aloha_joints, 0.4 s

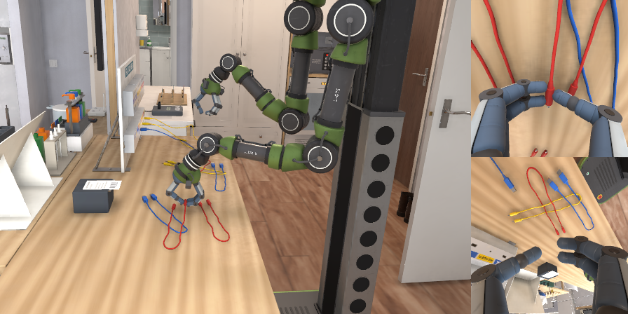R joints 34 -5 136 11 -88 -163, 423 -369 1033, 21 26 -94, -76 65 0, 21, tips 0 -20 130, 12 19 131, -12 19 131. L joints -23 0 94 -12 -53 -154, 509 44 819, 3 -10 -99, 100 -4 3, 7, tips 0 13 129, 12 -12 130, -12 -12 130. Torso joints 687. Base. Camera 543 1369 1429, -14 -94 -31, -99 13 5
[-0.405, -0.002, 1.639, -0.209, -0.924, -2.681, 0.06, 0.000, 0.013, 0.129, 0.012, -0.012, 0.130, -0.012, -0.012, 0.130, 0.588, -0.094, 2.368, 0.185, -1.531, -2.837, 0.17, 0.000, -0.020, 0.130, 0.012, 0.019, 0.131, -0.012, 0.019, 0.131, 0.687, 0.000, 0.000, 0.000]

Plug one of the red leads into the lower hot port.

[-0.404, -0.002, 1.698, -0.199, -0.982, -2.697, 0.00, 0.000, 0.010, 0.127, 0.012, -0.009, 0.129, -0.012, -0.009, 0.129, 0.588, -0.094, 2.368, 0.185, -1.530, -2.837, 0.17, 0.000, -0.020, 0.130, 0.012, 0.019, 0.131, -0.012, 0.019, 0.131, 0.687, 0.000, 0.000, 0.000]
